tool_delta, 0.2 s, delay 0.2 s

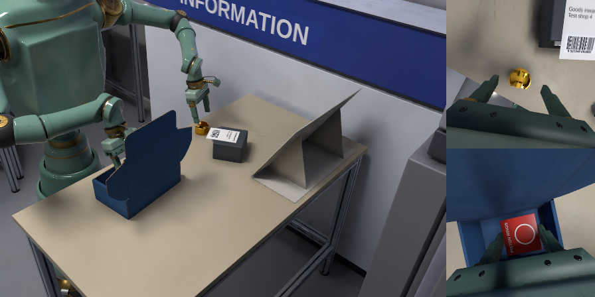R -259 841 1049, 28 93 -21, -60 0 -80, 67. L -54 879 1456, 19 98 -9, -40 0 -92, 88. Base. Camera 961, 2 58 81, 100 -3 0

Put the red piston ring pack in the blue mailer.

R487500534500500500490 L500500500 B500500500
